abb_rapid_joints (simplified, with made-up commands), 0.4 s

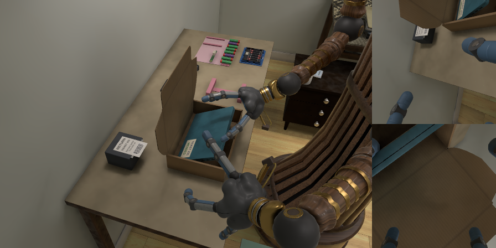R joints -2 -11 -41 95 -58 -41 60, 574 102 985, 88 12 -45, 45 6 89, 195, tips 0 -110 179, 110 0 179, 0 110 179, -110 0 179. L joints 70 22 -33 82 71 -98 -3, 628 477 1098, 47 -71 -53, -87 -47 -14, 115, tips 0 68 179, 140 0 163, 0 -67 179, -146 0 157. Torso joints 645. Base. Camera 692 925 1776, 0 -71 -71, -100 1 -1
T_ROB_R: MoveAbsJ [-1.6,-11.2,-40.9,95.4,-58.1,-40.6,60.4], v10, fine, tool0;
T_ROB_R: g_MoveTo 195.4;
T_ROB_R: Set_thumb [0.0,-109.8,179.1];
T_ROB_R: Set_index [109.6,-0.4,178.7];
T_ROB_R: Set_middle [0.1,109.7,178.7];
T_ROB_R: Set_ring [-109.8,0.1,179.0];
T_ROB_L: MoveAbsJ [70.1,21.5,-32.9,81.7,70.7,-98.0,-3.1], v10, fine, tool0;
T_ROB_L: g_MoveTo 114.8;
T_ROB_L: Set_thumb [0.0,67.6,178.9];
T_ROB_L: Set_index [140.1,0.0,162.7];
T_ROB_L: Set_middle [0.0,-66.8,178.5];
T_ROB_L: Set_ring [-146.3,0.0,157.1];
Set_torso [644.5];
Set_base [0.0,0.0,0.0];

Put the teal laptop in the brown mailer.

T_ROB_R: MoveAbsJ [-1.4,-6.3,-41.3,93.2,-43.9,-46.2,51.6], v100, fine, tool0;
T_ROB_R: g_MoveTo 184.2;
T_ROB_R: Set_thumb [0.0,-104.8,180.4];
T_ROB_R: Set_index [109.4,-0.5,178.8];
T_ROB_R: Set_ring [-109.9,0.1,178.3];
T_ROB_L: g_MoveTo 115.1;
T_ROB_L: Set_thumb [0.0,66.8,178.6];
T_ROB_L: Set_index [145.7,0.0,157.0];
T_ROB_L: Set_middle [0.0,-67.2,178.6];
T_ROB_L: Set_ring [-146.4,0.0,157.0];
